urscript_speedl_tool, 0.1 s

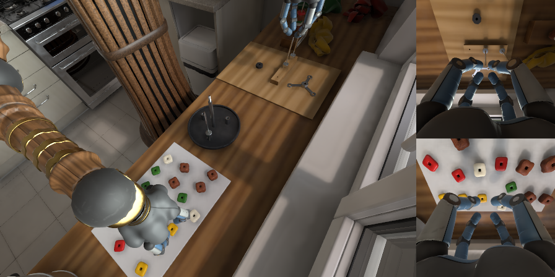R -179 543 67, 0 100 0, 99 0 13, 41, tips 0 -30 179, 30 0 179, 0 30 179, -30 0 179. L 281 436 709, 0 100 0, -14 0 99, 24, tips 0 22 179, 22 0 178, 0 -21 179, -22 0 178. Camera 637, -10 86 51, 99 11 0

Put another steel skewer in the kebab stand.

speedl(in_tool([0.000, 0.000, 0.000, 0.00, 0.00, 0.00]), a=5) # right
rq_move(201) # right
set_thumb([0.000, 0.000, 0.000]) # right
set_index([0.000, 0.000, 0.000]) # right
set_middle([0.000, 0.000, 0.000]) # right
set_ring([0.000, 0.000, 0.000]) # right
speedl(in_tool([0.002, -0.001, 0.049, 0.00, 0.00, 0.00]), a=5) # left
rq_move(224) # left
set_thumb([0.000, 0.000, 0.000]) # left
set_index([0.000, 0.000, 0.000]) # left
set_middle([0.000, 0.000, 0.000]) # left
set_ring([0.000, 0.000, 0.000]) # left
